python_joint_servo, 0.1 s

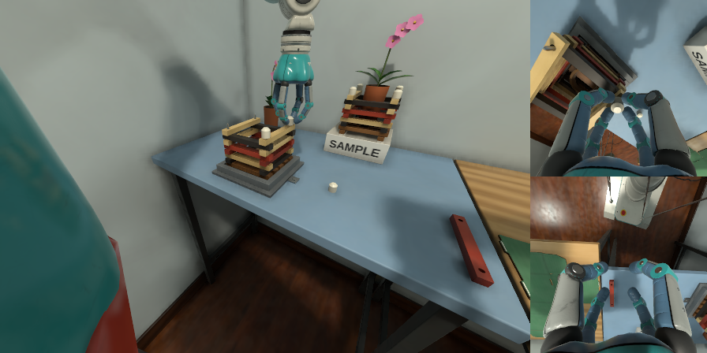R joints 110 38 -94 124 101 -66 44, 301 -59 164, 1 0 -100, 50 86 1, 44, tips 0 -28 123, 28 0 123, 0 29 123, -28 0 123. L joints 99 68 -107 96 -74 66 52, 489 327 132, 0 0 -100, 98 19 0, 21, tips 0 15 121, 16 0 122, 0 -19 122, -17 0 122. Torso joints 432. Base. Head 45 33. Camera 140 63 245, 59 59 -54, 71 -71 0
right.servo_j([1.924, 0.664, -1.637, 2.173, 1.771, -1.148, 0.771])
right.gripper.move(0.044)
right.move_thumb(0.000, -0.028, 0.123)
right.move_index(0.028, 0.000, 0.123)
right.move_middle(0.000, 0.029, 0.123)
right.move_ring(-0.028, 0.000, 0.123)
left.servo_j([1.721, 1.180, -1.868, 1.677, -1.284, 1.156, 0.911])
left.gripper.move(0.021)
left.move_thumb(0.000, 0.015, 0.121)
left.move_index(0.016, 0.000, 0.122)
left.move_middle(0.000, -0.019, 0.122)
left.move_ring(-0.017, 0.000, 0.122)
torso.move(0.432)
base.move(0.000, 0.000, 0.000)
head.move(0.786, 0.575)

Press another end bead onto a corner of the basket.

right.move_index(0.029, 0.000, 0.123)
right.move_ring(-0.029, 0.000, 0.123)
left.servo_j([1.728, 1.184, -1.866, 1.679, -1.280, 1.163, 0.911])
left.gripper.move(0.045)
left.move_thumb(0.000, 0.027, 0.123)
left.move_index(0.028, 0.000, 0.123)
left.move_middle(0.000, -0.031, 0.123)
left.move_ring(-0.029, 0.000, 0.123)
